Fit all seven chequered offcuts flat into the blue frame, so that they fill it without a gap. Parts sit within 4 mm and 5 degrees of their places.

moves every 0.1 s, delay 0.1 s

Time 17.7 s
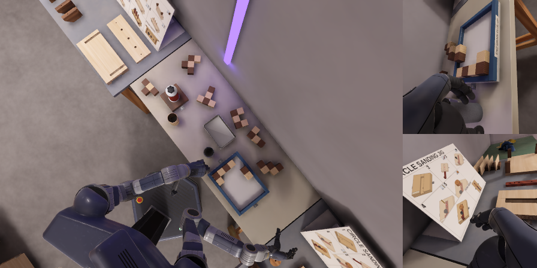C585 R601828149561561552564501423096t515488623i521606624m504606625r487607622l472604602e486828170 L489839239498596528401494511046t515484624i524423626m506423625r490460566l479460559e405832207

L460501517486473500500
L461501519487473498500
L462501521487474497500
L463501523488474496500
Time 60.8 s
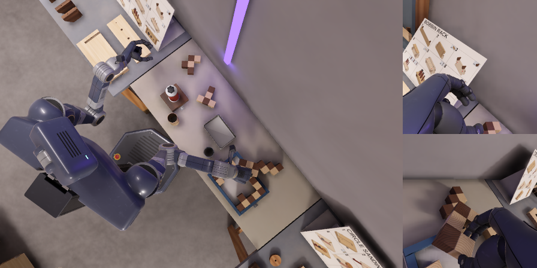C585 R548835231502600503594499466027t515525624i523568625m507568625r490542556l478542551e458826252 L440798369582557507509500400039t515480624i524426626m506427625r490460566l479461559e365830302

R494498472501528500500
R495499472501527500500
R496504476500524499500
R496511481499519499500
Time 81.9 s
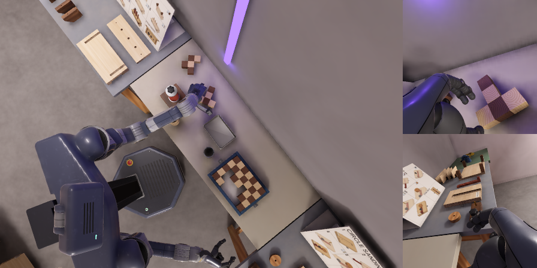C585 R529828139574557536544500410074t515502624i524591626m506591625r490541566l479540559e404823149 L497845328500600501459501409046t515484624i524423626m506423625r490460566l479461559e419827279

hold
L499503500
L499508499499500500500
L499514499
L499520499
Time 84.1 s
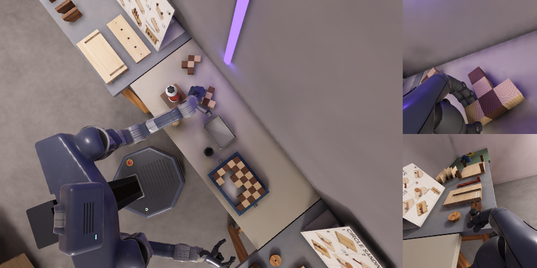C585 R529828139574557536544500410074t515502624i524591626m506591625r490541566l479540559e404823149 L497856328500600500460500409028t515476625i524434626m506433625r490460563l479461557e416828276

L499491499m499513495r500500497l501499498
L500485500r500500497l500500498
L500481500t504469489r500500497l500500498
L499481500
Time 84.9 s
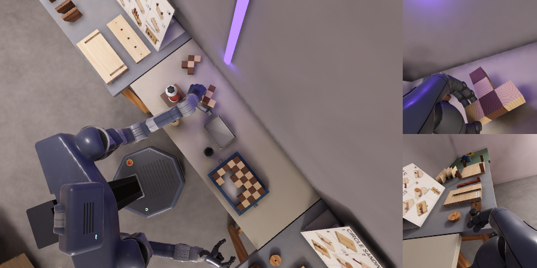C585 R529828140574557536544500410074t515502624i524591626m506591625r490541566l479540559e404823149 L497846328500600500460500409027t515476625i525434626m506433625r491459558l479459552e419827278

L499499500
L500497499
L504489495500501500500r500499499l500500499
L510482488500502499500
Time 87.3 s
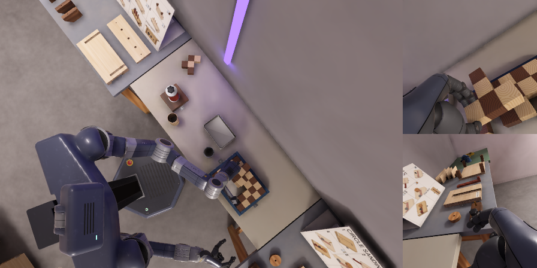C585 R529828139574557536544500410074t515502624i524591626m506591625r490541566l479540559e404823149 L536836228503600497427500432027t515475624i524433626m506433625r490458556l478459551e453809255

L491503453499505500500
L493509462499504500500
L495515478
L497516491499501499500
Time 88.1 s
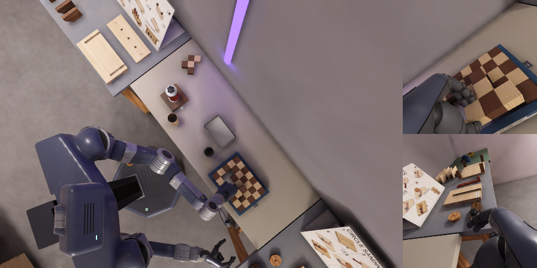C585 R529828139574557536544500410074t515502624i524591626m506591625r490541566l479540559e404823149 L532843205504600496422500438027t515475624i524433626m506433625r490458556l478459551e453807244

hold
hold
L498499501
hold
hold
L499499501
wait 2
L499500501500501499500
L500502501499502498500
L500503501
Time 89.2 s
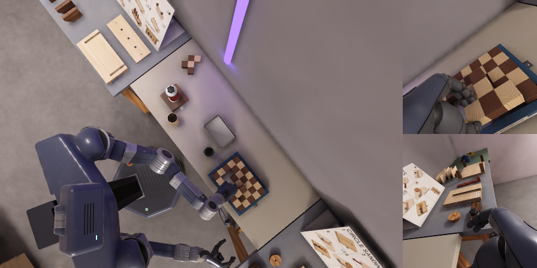C585 R529828139574557536544500410074t515502624i524591626m506591625r490541566l479540559e404823149 L532843205504600496421501439027t515475624i524433626m506433625r490458556l478459551e452808245

L500503501
L501502500
L501502500t505470490i498520493m499512496r500499500
L498501500
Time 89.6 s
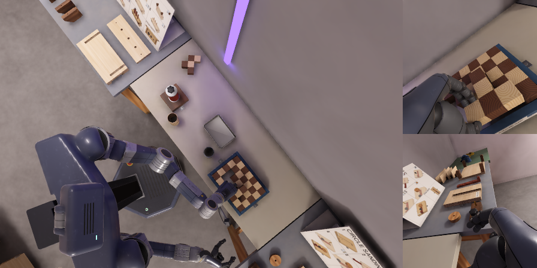C585 R529828139574557536544500410074t515502624i524591626m506591625r490541566l479540559e404823149 L533845205505600495421501439027t515475624i524433626m506433625r490458556l478459551e452808245

L494501501
L497503502
L502506502500499500500
L503508501
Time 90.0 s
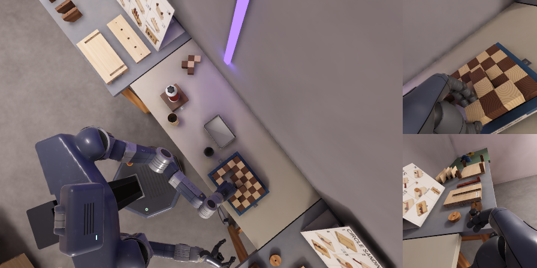C585 R529828139574557536544500410074t515502624i524591626m506591625r490541566l479540559e404823149 L532847205505600495421501439027t515476625i525434626m506433625r490457556l478459551e452809245

L501509500
L499509500500500499500
L498508500
L498505500
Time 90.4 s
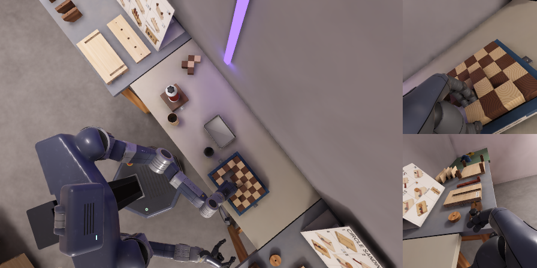C585 R529828139574557536544500410074t515502624i524591626m506591625r490541566l479540559e404823149 L533851205505600495421501439027t515476625i525434626m506433625r490457556l478459551e451809245

L499503499
hold
hold
L498499501
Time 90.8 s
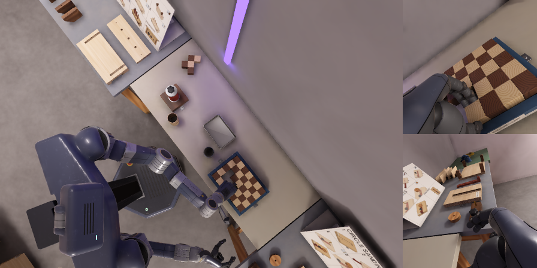C585 R529828139574557536544500410074t515502624i524591626m506591625r490541566l479540559e404823149 L533852205505600495421501439027t516476625i525434626m506433625r490457556l478459551e451809245

hold
hold
Lt503477493i497515495m500509497
Lt501492498i499505498m500503499
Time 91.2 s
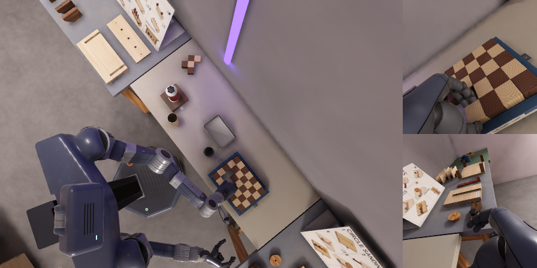C585 R529828139574557536544500410074t515502624i524591626m506591625r490541566l479540559e404823149 L533852205505600495421501439027t516476625i525434626m506433625r490457556l478459551e451809245

Lt500501500i500499500m500499500
Lt500502500i500498500m500498500
Lt500502500i500497500m500497500
Lt500503500i500496500m500496500
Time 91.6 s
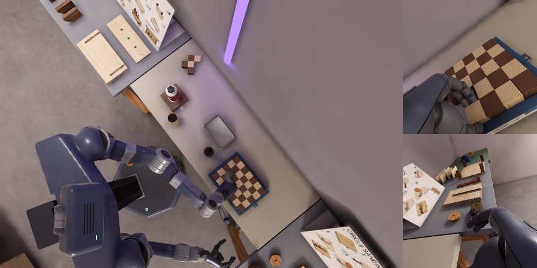C585 R529828139574557536544500410074t515502624i524591626m506591625r490541566l479540559e404823149 L533852205505600495421501439033t515479625i525431626m506431626r490457556l478459551e451809245

Lt500504500i500493500m500495500r500502503l500500503
Lt500502500i499495500r500503504l500501503
Lt500500499i499498500r500502507l501502506
Lt500499500l501501503
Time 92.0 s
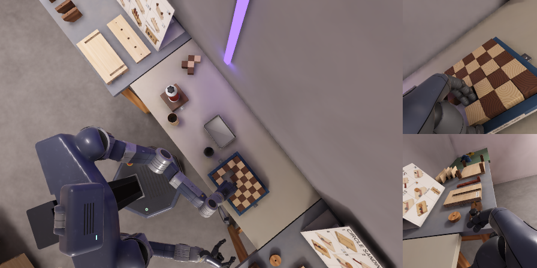C585 R529828139574557536544500410074t515502624i524591626m506591625r490541566l479540559e404823149 L533852205505600495421501439041t515481624i524425626m506426626r490460561l478460555e451809245

L499498500t500499500r500500504l500500503
L499488500i500501499l500500502
L499475501t500503500i500497499m500496500r500500502
L498462506t500512500i500488500m500488500
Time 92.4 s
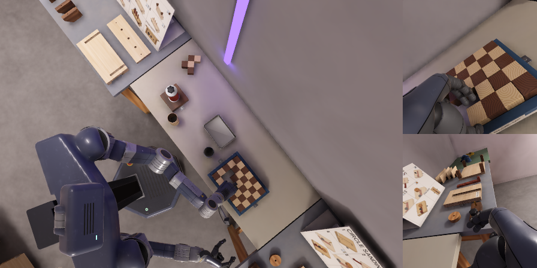C585 R529828139574557536544500410074t515502624i524591626m506591625r490541566l479540559e404823149 L533847205506600495421501439041t515481624i524425625m506425626r490460565l478460558e452809245

L496456512500501500500t500520500i500480500m500481500l500500501
L492456523500503501500t500516500
L489462533501505501500
L487472543501505501500l501501501e496510529
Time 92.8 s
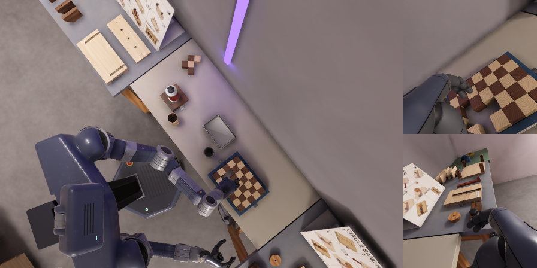C585 R529828139574557536544500410074t515502624i524591626m506591625r490541566l479540559e404823149 L530829214505600495419501442079t515500625i524406625m506407626r490460566l478460559e452809251

L485480548501506501500e491513532
L484487551500506501500e485515530
L483493552500506500500e480516528
L483497552501506500500
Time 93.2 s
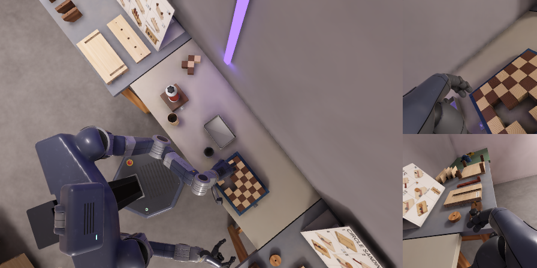C585 R529828139574557536544500410074t515502624i524591626m506591625r490541566l479540559e404823149 L524823236504600495414501449080t515501624i524406625m506406626r490460566l479461560e446816264

L483498552501506501500
L484499552501506501500
L484500552501506501500
L483500552501506501500
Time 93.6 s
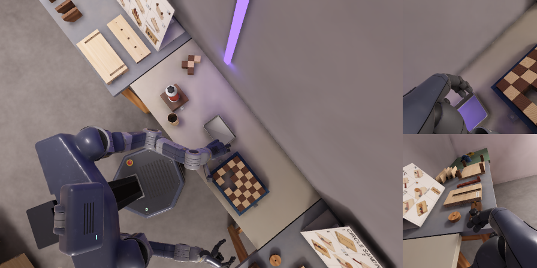C585 R529828139574557536544500410074t515502624i524591626m506591625r490541566l479540559e404823149 L517823259503600496409501458080t515501625i524406625m506406626r490460566l479461560e436822273

L483500552500507500500
L484500552500507500500
L484499552501506500500
L484499551501506500500
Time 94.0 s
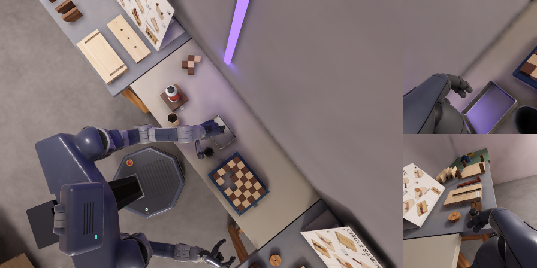C585 R529828140574557536544500410074t515502624i524591626m506591625r490541566l479540559e404823149 L510823281502600496406501467080t515501625i524406625m506406626r490460566l479461560e427824278

L483500551501506501500
L483500552501506501500
L483499552501506500500
L483499552501506500500e494495519
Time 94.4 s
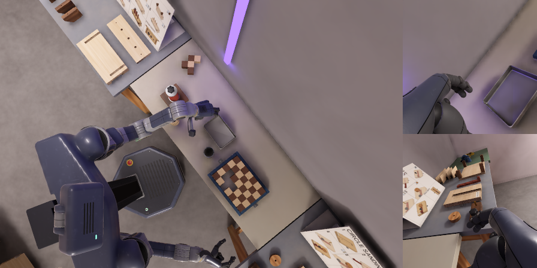C585 R529828140574557536544500410074t515502624i524591626m506591625r490541566l479540559e404823149 L503823304501600497403500476080t515501625i524406625m506406626r490460566l479461560e424824283

L484500552501506500500
L484500552501507500500
L483499551501507500500
L483499551501506500500
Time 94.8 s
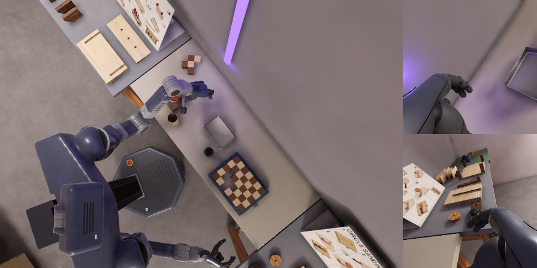C585 R529828140574557536544500410074t515502624i524591626m506591625r490541566l479540559e404823149 L496823327501600498401500486080t515501625i524406625m506406626r490460566l479461560e422821292

L484500551501506500500
L484501551501506500500
L483502551501506500500
L483506550501506500500
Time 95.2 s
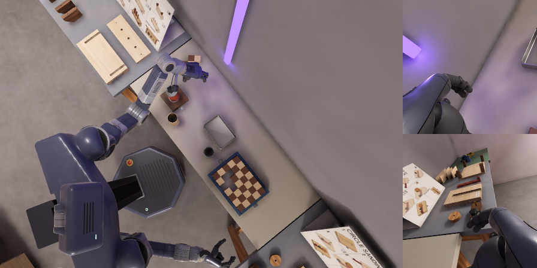C585 R529828140574557536544500410074t515502624i524591626m506591625r490541566l479540559e404823149 L489824349500600499400500495080t515501625i524406625m506406626r490460566l479461560e422814303

L484511549501506500500
L486519545501505500500
L487526540501505500500
L490531530
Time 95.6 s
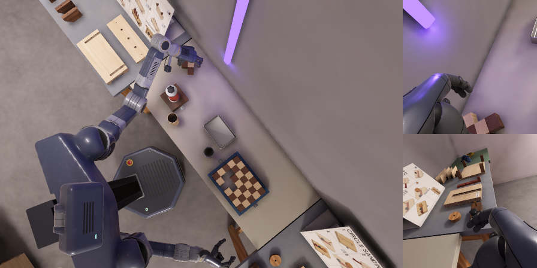C585 R529828140574557536544500410074t515502624i524591626m506591625r490541566l479540559e404823149 L483832369500600499400500504080t515501625i524406625m506406626r490460566l479461560e421807313

L493532519501502500500
L496529508
L498522503
L499512500501500500500
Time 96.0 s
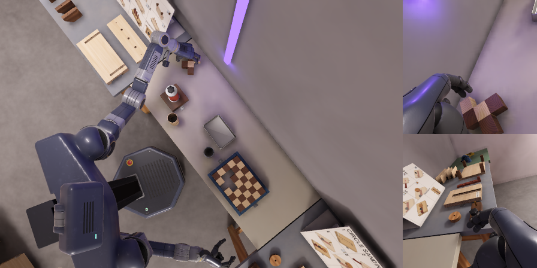C585 R529828140574557536544500410074t515502624i524591626m506591625r490541566l479540559e404823149 L481845375500600499400500506080t515501625i524406625m506406626r490460566l479461560e420805314

L500503499
hold
hold
hold
hold
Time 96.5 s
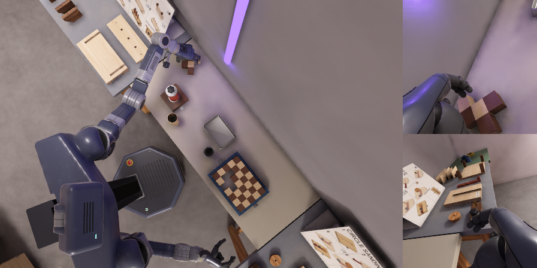C585 R529828140574557536544500410074t515502624i524591626m506591625r490541566l479540559e404823149 L481846375500600500400500506080t515501625i524406625m506406626r490460566l479461560e420806314

L500499498
L500499497
hold
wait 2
L499505499
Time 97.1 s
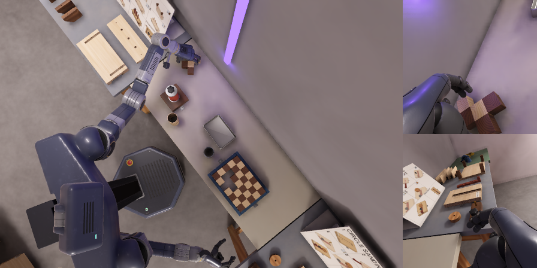C585 R529828140574557536544500410074t515502624i524591626m506591625r490541566l479540559e404823149 L481846375500600500400500506080t515501625i524406625m506406626r490460566l479461560e420806313

L499511498
L499517498
L500518499
L500515499
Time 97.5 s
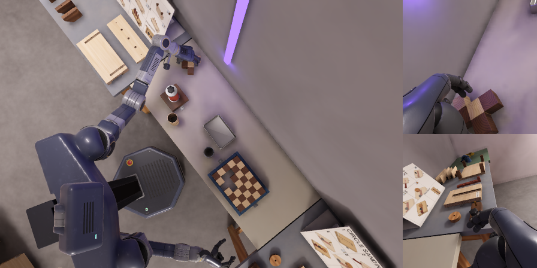C585 R529828140574557536544500410074t515502624i524591626m506591625r490541566l479540559e404823149 L481851374499600500400500506080t515501625i524406625m506406626r490460566l479461560e420807312

L499510499
L499505499
hold
hold
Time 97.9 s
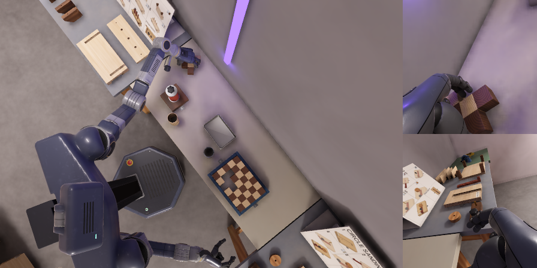C585 R529828140574557536544500410074t515502624i524591626m506591625r490541566l479540559e404823149 L481856374500600500400500506080t515501625i524406625m506406626r490460566l479461560e420807312

Lt500496500i500505500m500504500
Li500506500m500505500
Lt500496500i500506500
Lt500496500i500506500m500505500
Lt500496500i500506500m501505500
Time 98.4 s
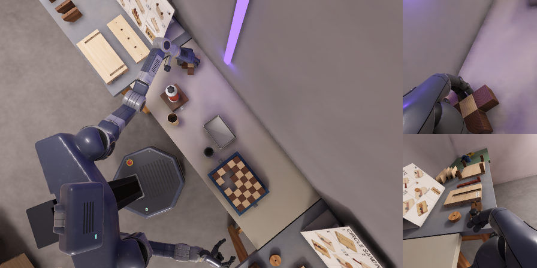C585 R529828140574557536544500410074t515502624i524591626m506591625r490541566l479540559e404823149 L481855374500600500400500506069t515496625i524413625m506412626r490460566l479461560e420808312

Lt500496500i500506500m501505500
Lt500501500i499500500m500505500
Lt500497500i499502500m500501499
Lt500488500i499505500m500504499r500500498l500499498
Lt501479499i500509500m500507499r500500497l500500497
Lt501478499i499511500m500509499r500500497l501500497
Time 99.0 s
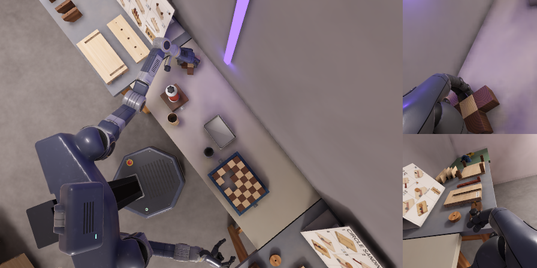C585 R529828140574557536544500410074t515502624i524591626m506591625r490541566l479540559e404823149 L481856374500600500400500506063t515494624i523416625m507416625r490460565l479461559e420808312

L499495499t501478498i499512499m499511498r500500497l501500497
L500490499r500500497
L500484500r500500497l500500498
L499481500r500500497l500500498
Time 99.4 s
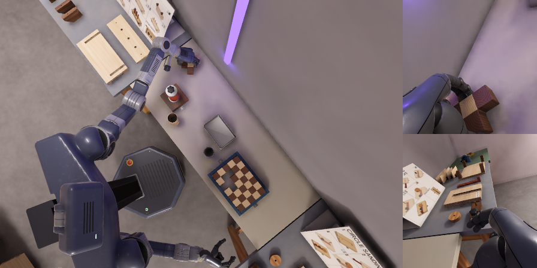C585 R529828140574557536544500410074t515502624i524591626m506591625r490541566l479540559e404823149 L481853374500600500400500506062t515493625i523416625m506416625r490460561l479461555e420807312

L499481499
L499484499r500499498l500499498
L500490499
hold
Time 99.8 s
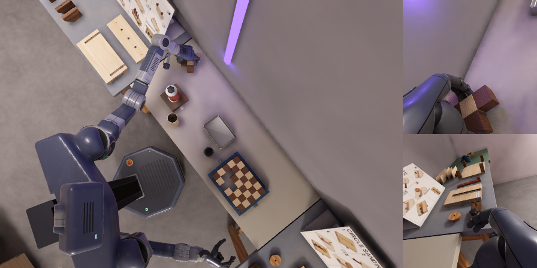C585 R529828140574557536544500410074t515502624i524591626m506591625r490541566l479540559e404823149 L481847375500600500400500506062t515493625i523417625m506416625r491460558l479460553e420807313

Lr499499499l500499499
hold
L499496498
L500486497r500499499l500499499
